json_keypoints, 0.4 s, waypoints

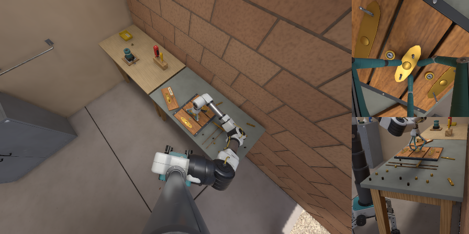R 510 -80 15, 5 -2 -100, -81 58 -5, 41, tips 0 -30 171, 22 13 170, -22 13 170. Base. Camera 34 5 1123, 35 8 -93, 21 -98 0
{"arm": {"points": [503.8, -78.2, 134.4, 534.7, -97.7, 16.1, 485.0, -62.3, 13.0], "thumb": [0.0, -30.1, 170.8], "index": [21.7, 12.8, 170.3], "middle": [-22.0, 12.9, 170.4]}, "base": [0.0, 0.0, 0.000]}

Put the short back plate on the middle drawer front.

{"arm": {"points": [503.6, -78.5, 123.5, 528.4, -93.6, 4.8, 491.0, -67.0, 2.5], "thumb": [0.0, -23.3, 168.2], "index": [21.5, 8.1, 169.4], "middle": [-21.1, 8.3, 168.9]}, "base": [0.2, 0.0, 0.000]}
